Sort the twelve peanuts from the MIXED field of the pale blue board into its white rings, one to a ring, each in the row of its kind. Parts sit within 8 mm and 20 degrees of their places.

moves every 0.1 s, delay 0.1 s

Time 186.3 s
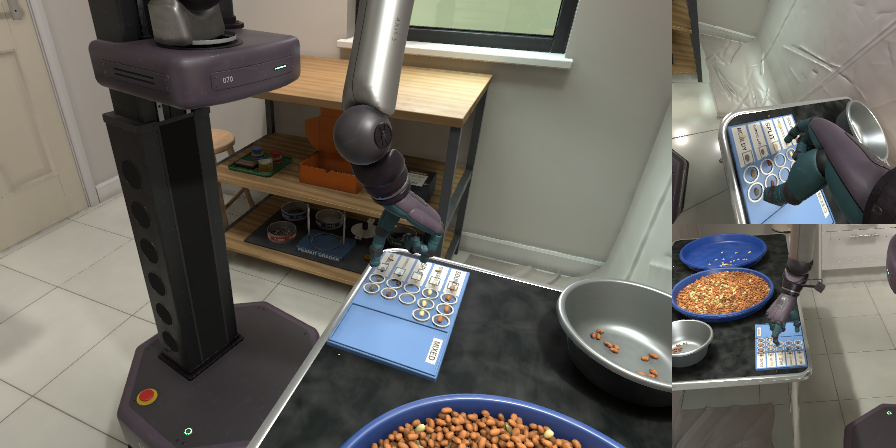C530 R528606403487599496595514528048t515502624i515587621m506544574r490540566l478539560e523475434

R498503507501497498500t501512483i501489488e503506502
R498506507501497498500t500509486i501490495
R498506507501496498500t501510492i501490499
R498506508501496497500t501510497i502488500
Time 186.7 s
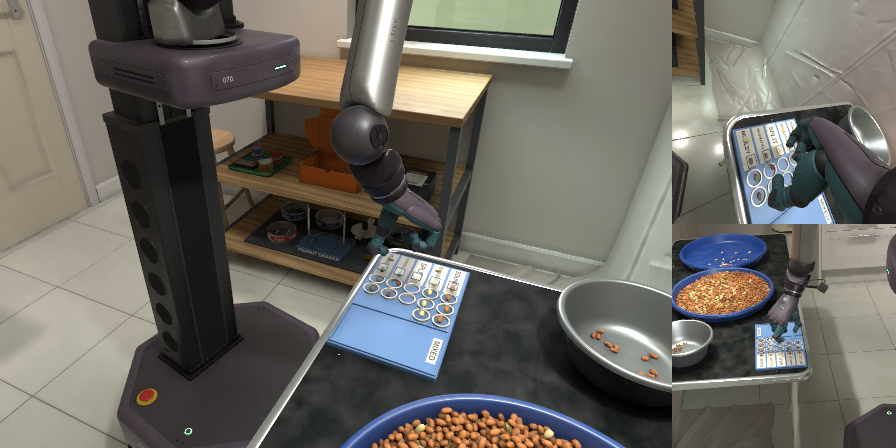C530 R528607406489599496594512532026t516516608i517572608m506544574r490540566l478539560e524475434

R498506508501496497500t501512499i500495500
R497506508501496497500i501495500
R498505507501496498500i500497500
R498505508501496498500i500499500
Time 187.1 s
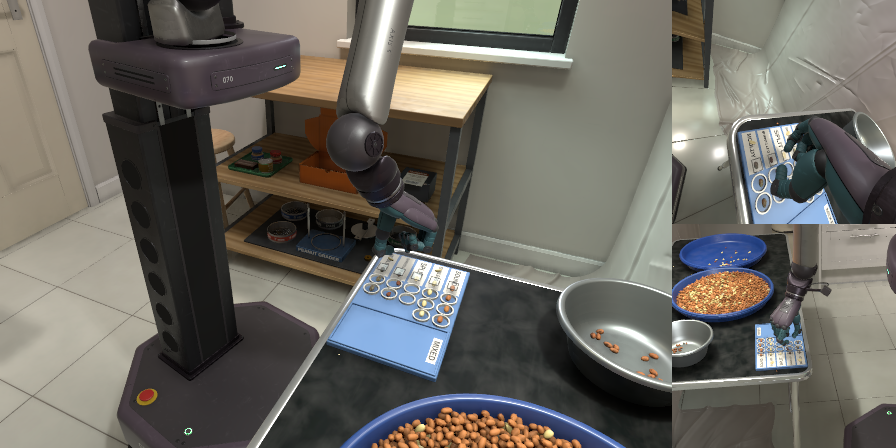C530 R528609408492600497593508536009t517529606i518563608m506544574r490540566l478539560e525478434

R498506508501497498500t500501498i501494497m500500498r500500499l501500499
R497506508501497498500t500501500i500499500m499500500r500499500l501500500
R497506507501496498500t500502500i500498500
R498506507501496497500t501509497i501493497m500500499r500500498l500500498
